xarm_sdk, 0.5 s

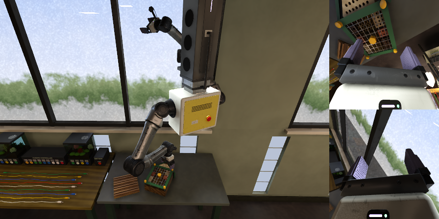R 400 175 1212, 90 44 -1, 36 -72 59, 94. L 41 177 218, 0 0 -100, -96 -26 0, 94. Base. Camera -836 609 1189, 81 -38 -44, -42 -91 0
right.set_servo_cartesian([399.5, 175.3, 1211.7, 91.3, -53.6, 115.3])
right.set_gripper_position(850)
left.set_servo_cartesian([40.5, 177.0, 218.2, -179.9, 0.0, -74.8])
left.set_gripper_position(848)
base.move(0.0, 0.0, 0.0)

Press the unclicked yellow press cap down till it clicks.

finish()
